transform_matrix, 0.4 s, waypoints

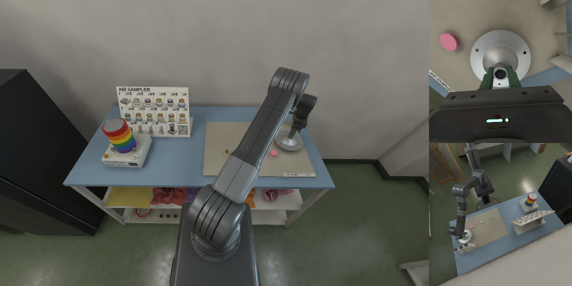R 610 -435 840, 0 0 -100, 93 -37 0, 29. Base. Head 1 49. Camera -90 -1 1571, 65 1 -76, 2 -100 0
matrix: 0.367 0.930 0.003 0.610 0.930 -0.367 0.003 -0.435 0.004 0.001 -1.000 0.840; gripper: 0.029
base: 0.000 0.000 0.000
head: 0.018 0.859

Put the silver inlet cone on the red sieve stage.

matrix: 0.376 0.927 0.002 0.599 0.927 -0.376 0.003 -0.310 0.004 0.001 -1.000 0.896; gripper: 0.022
head: 0.016 0.859
